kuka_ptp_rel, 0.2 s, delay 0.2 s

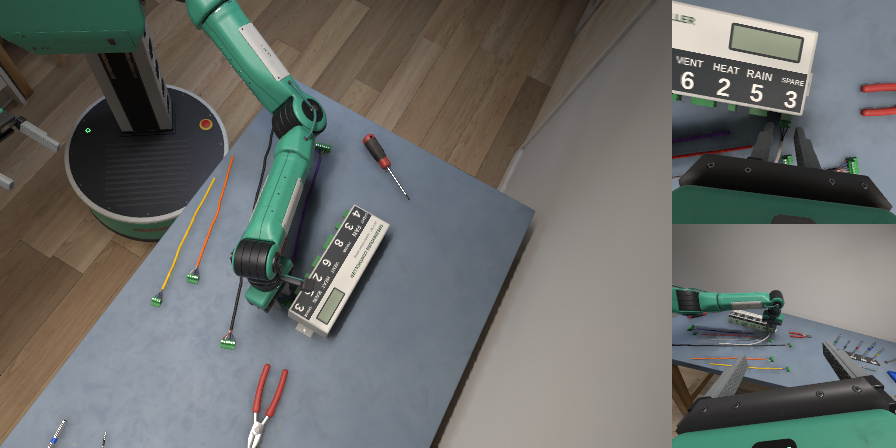R joints 45 32 -33 136 -128 63 -4, 508 -27 302, 55 80 -23, 81 -44 40, 110. L joints 61 37 -48 71 -135 100 72, 740 403 48, 14 22 -97, 80 -60 -2, 30. Torso joints 564. Camera 1012 363 1182, -35 15 -92, 13 99 11

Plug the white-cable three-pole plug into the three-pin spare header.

R: PTP_REL {A1 0.06, A2 -0.01, A3 0.01, A4 0.00, A5 0.02, A6 0.04, A7 0.03}
L: PTP_REL {A1 3.62, A2 1.38, A3 -3.07, A4 2.63, A5 3.80, A6 2.35, A7 2.64}
